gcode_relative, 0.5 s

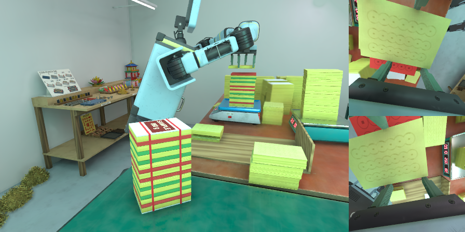R 501 -2 386, -1 -3 -100, 90 -43 1, 76. L 506 135 387, 1 2 -100, -91 42 0, 75. Base. Camera -77 -1350 464, 9 96 -27, 100 -10 -2

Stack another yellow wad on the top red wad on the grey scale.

T1 G91 G1 X34.0 Y43.7 Z-32.0 A-0.4 B-0.2 C0.2 S76.1
T2 G91 G1 X33.2 Y44.8 Z-32.6 A0.0 B0.0 C0.0 S75.0
